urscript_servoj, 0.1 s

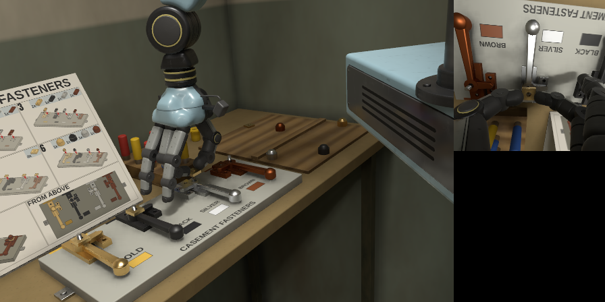R joints -35 45 19 114 -29 26 -62, 435 465 62, -2 2 -100, -73 69 3, 16, tips 0 -22 158, 30 94 176, 0 18 160, -30 95 176. Torso joints 621. Base. Camera -372 403 401, 94 -1 -35, -6 -99 -11
servoj([-0.6034, 0.7866, 0.3401, 1.9816, -0.4993, 0.4466, -1.0787])
rq_move(228)
set_thumb([0.000, -0.022, 0.158])
set_index([0.030, 0.094, 0.176])
set_middle([0.000, 0.018, 0.160])
set_ring([-0.030, 0.095, 0.176])
set_torso([0.621])
set_base([0.000, 0.000, 0.0000])

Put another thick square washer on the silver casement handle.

servoj([-0.6088, 0.7961, 0.3321, 1.9813, -0.5047, 0.4353, -1.0739])
rq_move(252)
set_thumb([0.000, -0.016, 0.155])
set_middle([0.000, 0.008, 0.155])
